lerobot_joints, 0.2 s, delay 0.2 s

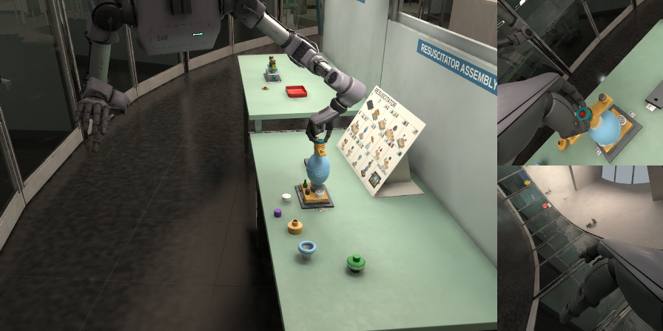R joints -20 14 135 -23 -35 16, 450 -343 472, 69 -31 -65, 71 12 69, 96, tips 15 -12 123, 26 105 124, 5 106 125, -16 106 122, -40 102 103. L joints -10 52 103 85 -103 -112, 273 440 252, 0 1 -100, 58 82 1, 23, tips 14 -26 124, 22 -65 126, 5 -64 125, -12 -42 56, -28 -40 51. Torso joints 645. Base. Camera 1561 -399 916, -82 35 -45, 40 91 -2
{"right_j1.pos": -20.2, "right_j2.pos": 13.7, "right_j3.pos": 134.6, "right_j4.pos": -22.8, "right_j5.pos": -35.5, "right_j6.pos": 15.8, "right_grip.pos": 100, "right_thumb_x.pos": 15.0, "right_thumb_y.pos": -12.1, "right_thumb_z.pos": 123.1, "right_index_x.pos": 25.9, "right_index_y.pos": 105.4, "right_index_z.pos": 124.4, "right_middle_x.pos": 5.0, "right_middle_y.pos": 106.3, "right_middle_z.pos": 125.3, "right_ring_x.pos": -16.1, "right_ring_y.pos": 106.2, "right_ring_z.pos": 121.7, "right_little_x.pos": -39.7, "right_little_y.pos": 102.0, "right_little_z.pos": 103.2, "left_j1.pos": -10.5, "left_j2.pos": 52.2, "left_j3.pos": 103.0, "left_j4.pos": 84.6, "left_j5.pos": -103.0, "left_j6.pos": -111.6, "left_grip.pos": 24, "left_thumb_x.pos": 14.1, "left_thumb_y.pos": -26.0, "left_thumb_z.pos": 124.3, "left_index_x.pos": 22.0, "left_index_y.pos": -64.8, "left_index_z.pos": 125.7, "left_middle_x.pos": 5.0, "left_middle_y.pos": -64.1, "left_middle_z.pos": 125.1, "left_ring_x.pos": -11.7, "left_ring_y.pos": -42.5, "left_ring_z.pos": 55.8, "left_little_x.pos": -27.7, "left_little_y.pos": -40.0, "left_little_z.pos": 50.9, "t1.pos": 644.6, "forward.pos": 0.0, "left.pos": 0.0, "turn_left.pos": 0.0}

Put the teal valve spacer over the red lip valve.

{"right_j1.pos": -20.2, "right_j2.pos": 13.7, "right_j3.pos": 134.6, "right_j4.pos": -22.8, "right_j5.pos": -35.5, "right_j6.pos": 15.8, "right_grip.pos": 100, "right_thumb_x.pos": 15.0, "right_thumb_y.pos": -12.0, "right_thumb_z.pos": 123.1, "right_index_x.pos": 25.9, "right_index_y.pos": 105.4, "right_index_z.pos": 124.4, "right_middle_x.pos": 5.0, "right_middle_y.pos": 106.3, "right_middle_z.pos": 125.3, "right_ring_x.pos": -16.1, "right_ring_y.pos": 106.2, "right_ring_z.pos": 121.8, "right_little_x.pos": -39.7, "right_little_y.pos": 102.0, "right_little_z.pos": 103.2, "left_j1.pos": -10.4, "left_j2.pos": 52.1, "left_j3.pos": 102.9, "left_j4.pos": 84.5, "left_j5.pos": -103.1, "left_j6.pos": -111.7, "left_grip.pos": 28, "left_thumb_x.pos": 14.1, "left_thumb_y.pos": -24.3, "left_thumb_z.pos": 124.2, "left_index_x.pos": 22.1, "left_index_y.pos": -66.4, "left_index_z.pos": 125.7, "left_middle_x.pos": 5.0, "left_middle_y.pos": -66.1, "left_middle_z.pos": 125.1, "left_ring_x.pos": -11.6, "left_ring_y.pos": -42.1, "left_ring_z.pos": 56.0, "left_little_x.pos": -27.4, "left_little_y.pos": -39.7, "left_little_z.pos": 51.5, "t1.pos": 644.6, "forward.pos": 0.0, "left.pos": 0.0, "turn_left.pos": 0.0}
